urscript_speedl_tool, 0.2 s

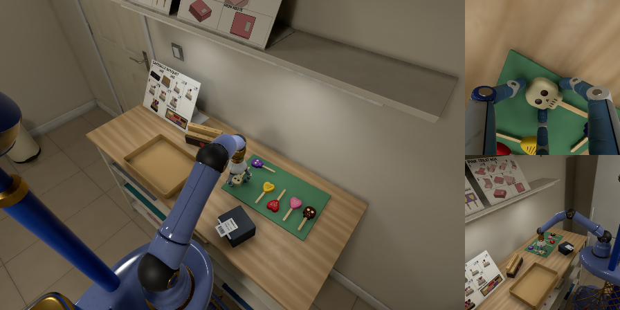R 15 1004 761, -1 100 0, 61 0 79, 64, tips 0 -40 147, 35 20 146, -35 20 146. Base. Camera 1026, 0 74 68, 100 1 0

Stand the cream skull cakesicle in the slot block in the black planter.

speedl(in_tool([0.000, 0.000, 0.000, 0.00, 0.00, 0.00]), a=5)
rq_move(142)
set_thumb([0.000, 0.008, 0.000])
set_index([-0.008, -0.003, 0.000])
set_middle([0.009, -0.003, 0.001])
set_base([0.000, 0.000, 0.00])
